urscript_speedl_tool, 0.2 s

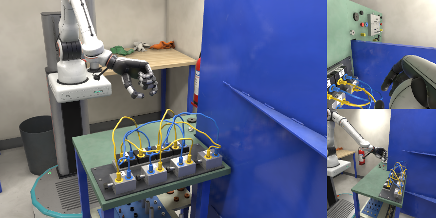R -54 511 1262, 50 58 -64, 79 0 61, 13, tips 24 43 155, 24 92 157, 8 61 105, -14 57 94, -30 55 85. Base. Camera 787, 1 41 91, 100 -2 0

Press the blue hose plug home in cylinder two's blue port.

speedl(in_tool([-0.043, 0.234, 0.052, -0.02, 0.09, -0.04]), a=5)
rq_move(232)
set_thumb([0.000, 0.000, 0.000])
set_index([0.000, 0.000, 0.000])
set_middle([0.000, 0.000, 0.000])
set_ring([0.000, 0.000, 0.000])
set_little([0.000, 0.000, 0.000])
set_base([0.000, 0.000, 0.00])
